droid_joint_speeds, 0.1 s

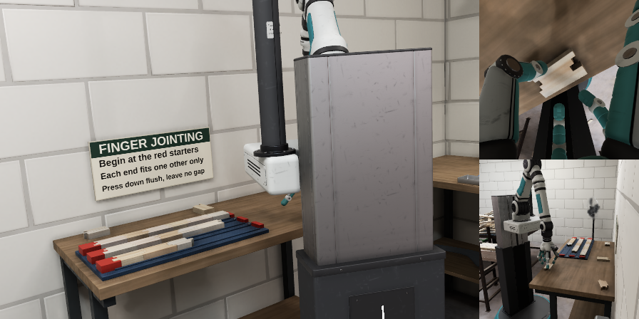R joints 10 30 136 0 14 144, 400 -59 53, 0 0 -100, -90 -44 0, 60, tips 0 -38 147, 110 -36 132, 22 31 147, -22 31 147, -113 -37 129. Torso joints 785. Base. Camera -995 413 439, 98 -16 -15, -17 -98 -7

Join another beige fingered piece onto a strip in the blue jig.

[0.00, 0.00, 0.00, 0.00, 0.00, 0.00, 0.62, 0.000, 0.000, 0.000, 0.000, 0.000, 0.000, 0.000, 0.000, 0.000, 0.000, 0.000, 0.000, 0.000, 0.000, 0.000, 0.000, 0.000, 0.000, 0.00]
